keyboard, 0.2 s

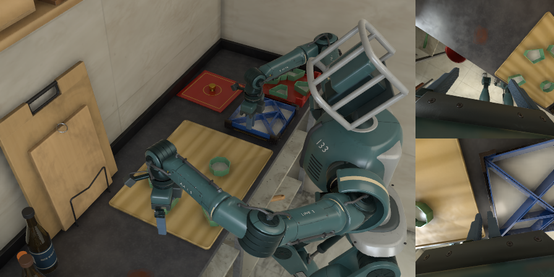R 158 1225 1455, -2 100 -3, 48 3 88, 13. L -112 1030 864, 0 100 0, 12 0 99, 110. Base. Camera 1301, 0 66 75, 100 0 0

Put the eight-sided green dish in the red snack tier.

R> a28 s46 k1 e8 j1
